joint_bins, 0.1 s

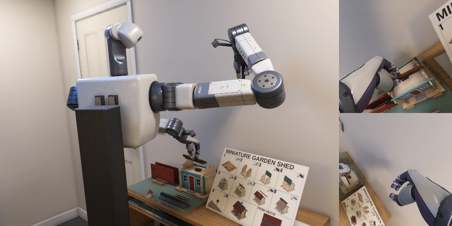R joints 86 96 -40 121 98 -96 27, 364 -424 588, 0 0 -100, 100 0 0, 14, tips 15 32 124, 23 61 126, 6 61 125, -10 40 66, -21 39 59. L joints 63 2 -96 98 22 -78 80, 448 -162 194, 7 -3 -100, -91 40 -8, 3, tips 14 -37 124, 24 -55 125, 6 -57 124, -10 -42 56, -22 -42 51. Torso joints 921. Base. Camera -943 -630 668, 91 39 -15, 38 -92 -7

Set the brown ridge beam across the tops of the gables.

128 128 128 128 128 128 128 38 128 128 128 128 128 128 128 128 128 128 128 128 128 128 128 127 126 128 122 128 132 126 0 128 128 128 128 128 128 128 128 128 128 128 128 128 128 128 128 128 128 128
